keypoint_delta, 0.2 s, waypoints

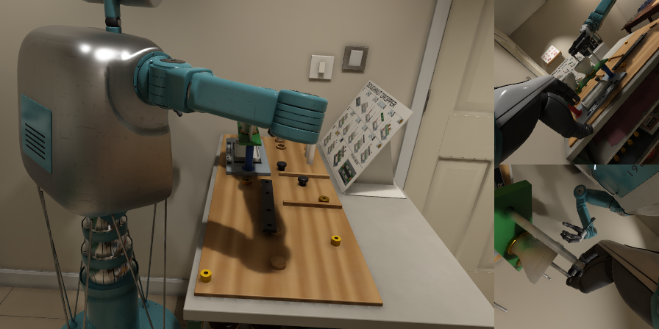R 28 292 1178, 23 10 97, -97 -3 24, 3, tips 15 36 124, 22 53 125, 5 55 125. L -181 391 1314, 41 91 -11, -88 42 23, 54, tips 15 -12 125, 21 -81 126, 4 -82 125. Base. Camera 532, 3 41 91, 100 -7 0

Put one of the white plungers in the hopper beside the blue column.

R499502500496501501505501499t504512496i499493497m500497498 L500500500496502501504498499t500500500i500500500m500500500 B500500500
